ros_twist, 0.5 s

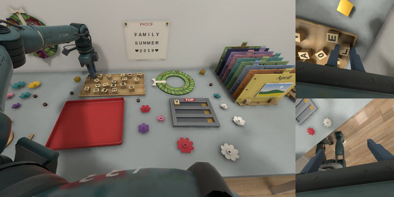R 318 -269 1135, 0 0 -100, 0 -100 0, 110. L 547 508 831, -1 0 -100, 90 43 -1, 27. Base. Head 21 46. Camera 105 29 1238, 65 25 -71, 36 -93 0

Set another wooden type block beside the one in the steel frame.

right_twist: {linear: {x: 0.000, y: 0.000, z: 0.000}, angular: {x: 0.00, y: 0.00, z: 0.00}}
right_gripper: {position: 0.110}
left_twist: {linear: {x: 0.001, y: 0.001, z: -0.007}, angular: {x: 0.01, y: -0.01, z: 0.00}}
left_gripper: {position: 0.013}
cmd_vel: {linear: {x: 0.000, y: 0.000}, angular: {z: 0.000}}
head: {pan: 0.00, tilt: 0.00}
